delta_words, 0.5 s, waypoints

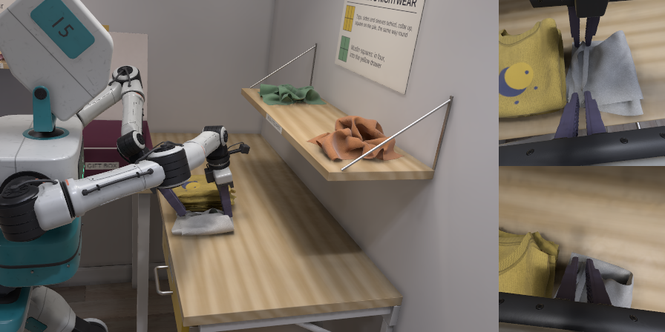R -5 676 1341, 21 97 14, 25 8 -96, 15. L -146 675 1323, 56 82 14, 25 0 -97, 12. Base. Camera 1504, 3 36 93, 100 -9 0

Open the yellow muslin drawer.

R left 3 up 1 away 8 tipaway 0 open 7 L left 1 up 1 away 5 tipaway 0 open 5 B500500500
